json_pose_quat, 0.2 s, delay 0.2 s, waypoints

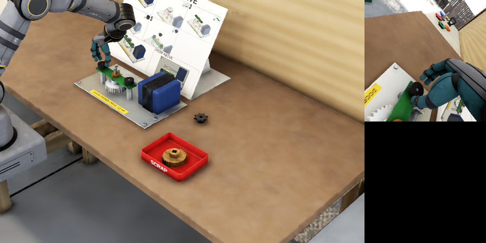R 503 79 89, 1 0 -100, 3 100 0, 35, tips 13 16 105, 20 63 106, 5 63 105. Base. Camera -466 -1299 1058, 56 58 -58, 73 -68 2
{"arm": {"position": [0.503, 0.079, 0.089], "rotation": [0.003, 0.015, 1.000, 0.000], "gripper": 0.035, "thumb": [0.013, 0.016, 0.105], "index": [0.020, 0.063, 0.106], "middle": [0.005, 0.063, 0.105]}, "base": [0.000, 0.000, 0.000]}

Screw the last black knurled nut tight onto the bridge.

{"arm": {"position": [0.501, 0.077, 0.079], "rotation": [0.001, -0.498, 0.867, -0.001], "gripper": 0.024, "thumb": [0.013, 0.022, 0.105], "index": [0.020, 0.057, 0.106], "middle": [0.005, 0.058, 0.105]}, "base": [0.000, 0.001, 0.000]}
